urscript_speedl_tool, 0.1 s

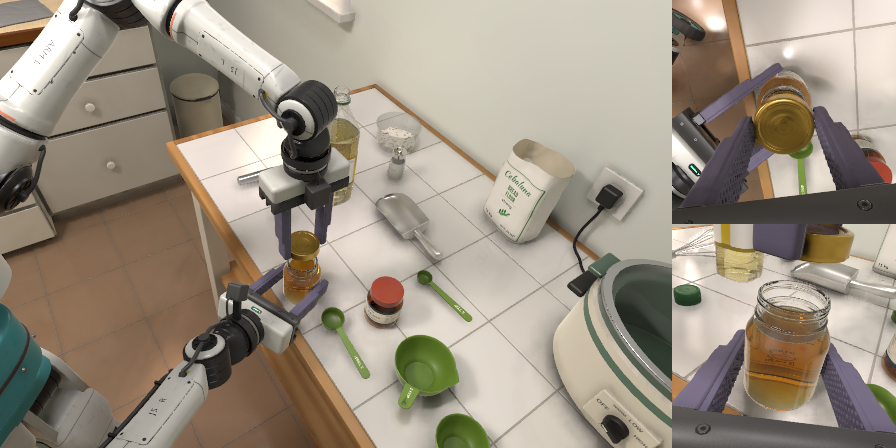R -9 686 510, 50 30 82, 85 0 -52, 69. L -13 579 504, 0 100 0, 83 0 55, 58. Camera 721, 5 72 69, 100 -7 0

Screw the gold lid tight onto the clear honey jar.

speedl(in_tool([0.000, 0.000, 0.000, 0.00, 0.00, 0.00]), a=5) # right
rq_move(137) # right
speedl(in_tool([0.001, 0.005, 0.074, 0.00, 0.00, 0.00]), a=5) # left
rq_move(159) # left
